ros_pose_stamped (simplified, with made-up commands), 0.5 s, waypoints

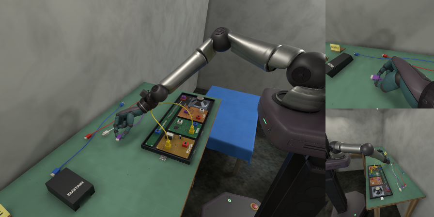R 665 94 47, 4 69 -72, 100 -6 0, 5, tips 15 32 124, 16 59 126, 7 45 64, -10 42 57, -22 41 52. Base. Camera 362 635 557, 19 -82 -53, -97 -25 4
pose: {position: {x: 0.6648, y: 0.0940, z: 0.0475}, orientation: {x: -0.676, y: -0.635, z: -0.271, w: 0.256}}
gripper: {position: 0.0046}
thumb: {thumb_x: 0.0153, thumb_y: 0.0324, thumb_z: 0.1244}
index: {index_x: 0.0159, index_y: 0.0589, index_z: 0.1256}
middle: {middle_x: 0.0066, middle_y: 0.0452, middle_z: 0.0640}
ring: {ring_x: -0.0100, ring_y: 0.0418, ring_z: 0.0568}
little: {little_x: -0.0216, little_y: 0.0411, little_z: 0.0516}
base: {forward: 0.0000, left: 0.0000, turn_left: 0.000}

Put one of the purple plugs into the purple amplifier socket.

pose: {position: {x: 0.6364, y: 0.0550, z: 0.1001}, orientation: {x: -0.632, y: -0.724, z: -0.191, w: 0.200}}
gripper: {position: 0.0000}
thumb: {thumb_x: 0.0159, thumb_y: 0.0417, thumb_z: 0.1220}
index: {index_x: 0.0175, index_y: 0.0492, index_z: 0.1228}
middle: {middle_x: 0.0065, middle_y: 0.0452, middle_z: 0.0639}
ring: {ring_x: -0.0100, ring_y: 0.0427, ring_z: 0.0564}
little: {little_x: -0.0211, little_y: 0.0409, little_z: 0.0515}
base: {forward: 0.0004, left: 0.0003, turn_left: 0.000}
